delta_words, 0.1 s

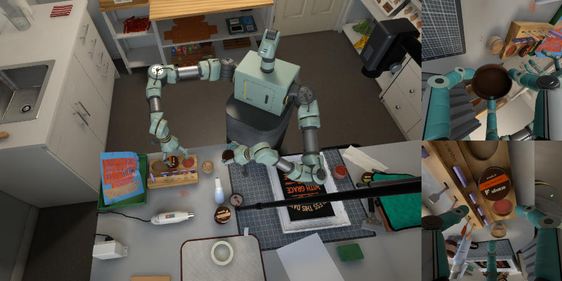R -254 1153 638, 20 97 -12, 68 -4 73, 91, tips 0 -54 146, 46 27 146, -46 27 146. L 20 1108 602, -57 74 34, -70 -22 -68, 64, tips 0 40 144, 35 -20 144, -35 -20 144. Base. Camera 1280, -6 84 53, 100 7 0

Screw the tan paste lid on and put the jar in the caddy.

R right 34 up 15 near 6 tipnear 10 ccw 10 tipright 9 open 1t500500500i500500500m500500500 L right 3 up 29 near 10 tipaway 11 ccw 4 tipleft 9 close 15t500484495i480512493m520512493 B500500500
